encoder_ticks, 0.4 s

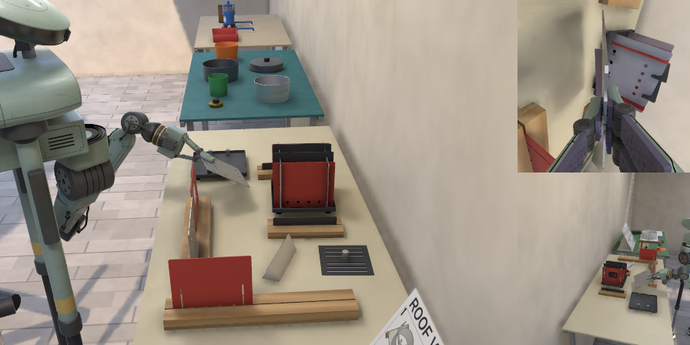R joints -104 42 62 137 -99 -81 94, 600 88 114, 64 -65 -41, 51 -5 86, 2. Torso joints 611. Base. Camera -16 -1260 805, 45 77 -45, 86 -51 -2
864,2527,2755,3607,926,1130,3117,2,611,0,0,2048

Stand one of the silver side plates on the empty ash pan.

896,2614,2707,3585,948,1143,2929,0,612,0,0,2048
